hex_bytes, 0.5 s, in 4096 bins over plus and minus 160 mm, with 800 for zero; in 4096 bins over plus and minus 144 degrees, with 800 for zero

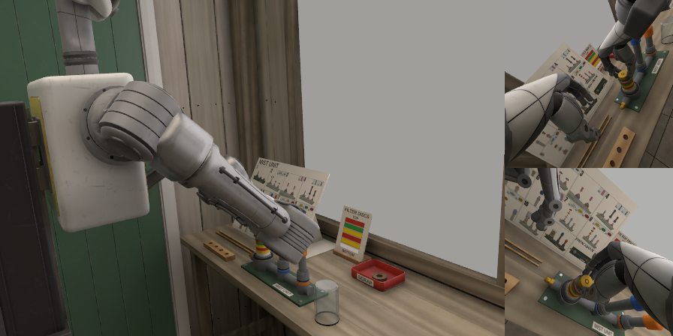R -4 455 1195, -1 100 1, 84 1 54, 22, tips 15 31 134, 25 69 135, 7 69 134, -11 47 60. L -100 403 1313, 5 100 0, -100 5 -4, 59, tips 12 -13 134, 26 -88 135, 7 -88 136, -11 -44 71. Base. Camera 585, -1 21 98, 100 7 0

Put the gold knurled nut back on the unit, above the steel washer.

7F87FF8037FE80381EBEF7FB75C82280E85080F8008508118008008008017FC8018008008006DB800800800800800800800800800800800800800800800
